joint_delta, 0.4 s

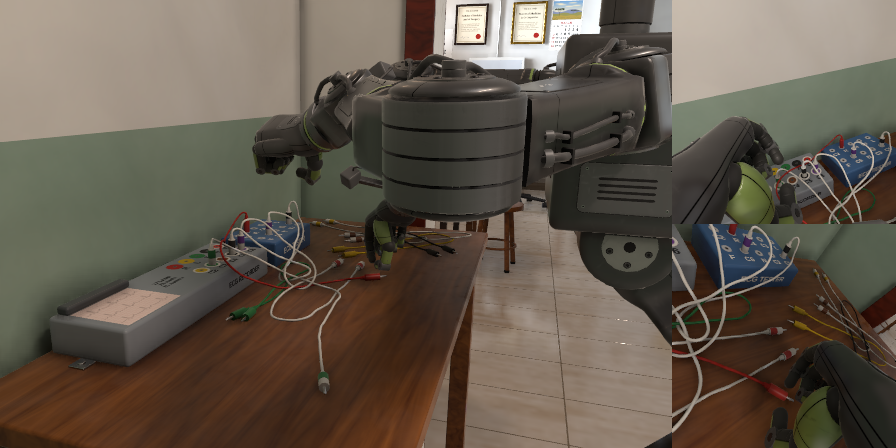R joints 94 4 -113 113 73 -103 171, 368 -32 29, 7 5 -100, 53 -85 0, 13, tips 18 27 106, 17 67 108, 6 43 74, -10 40 66, -21 39 59. L joints 78 67 -78 133 39 -42 88, 467 118 211, 27 -57 -78, -93 6 -37, 12, tips 17 -27 106, 17 -66 108, 6 -43 74, -10 -40 66, -21 -39 60. Torso joints 346. Base. Camera 133 888 333, 31 -92 -23, -95 -32 1

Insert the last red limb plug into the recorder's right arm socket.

R508509504512505497500500t500500500i500500500m500500500r500500500l500500499 L508497512500522489490501t500500500i500500500m500500500r500500500l499500500 T491 B500500500
